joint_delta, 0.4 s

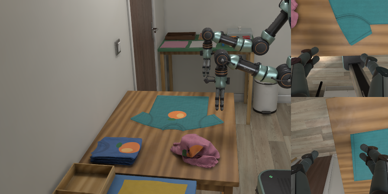R joints 29 0 82 0 -111 -79, 558 -239 156, 0 0 -100, 19 98 0, 99, tips 0 -60 146, 12 56 147, -12 56 147. L joints 20 -3 94 -2 -114 81, 511 218 148, 0 -1 -100, -16 -99 1, 99, tips 0 60 146, 12 -56 147, -12 -56 147. Torso joints 826. Base. Camera 640 1779 861, 15 -91 -39, -99 -13 -7

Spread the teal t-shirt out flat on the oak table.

R514478467483522661473t500511500i500482500m500482500 L511480474487510375474t500489500i500517500m500517500 B500500500
